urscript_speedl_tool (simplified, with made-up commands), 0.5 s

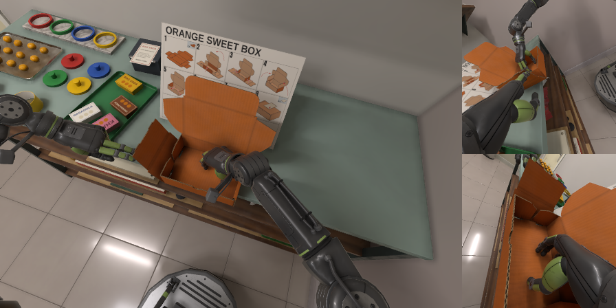R -9 633 261, 0 100 1, -69 -1 73, 56, tips 15 12 124, 24 83 125, 6 83 125, -10 40 66, -21 39 60. L -325 584 276, 15 99 -2, -99 15 7, 60, tips 24 -76 100, 27 -148 91, 5 -153 102, -9 -38 59, -21 -38 54. Base. Camera 1510, 6 89 46, 100 -6 0

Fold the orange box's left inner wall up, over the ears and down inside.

right: speedl(in_tool([0.001, 0.000, 0.000, 0.00, 0.00, 0.00]), a=5)
right: rq_move(108)
right: set_thumb([0.000, -0.003, 0.002])
right: set_index([-0.002, -0.001, 0.000])
right: set_middle([0.000, 0.000, 0.000])
right: set_ring([0.000, 0.000, 0.000])
right: set_little([0.000, 0.000, 0.000])
left: speedl(in_tool([-0.023, -0.047, -0.014, 0.17, 0.04, 0.17]), a=5)
left: rq_move(92)
left: set_thumb([-0.017, 0.124, 0.048])
left: set_index([-0.007, 0.129, 0.073])
left: set_middle([0.005, 0.118, 0.046])
left: set_ring([-0.002, -0.004, 0.013])
left: set_little([-0.001, -0.002, 0.012])
set_base([0.000, 0.000, 0.000])
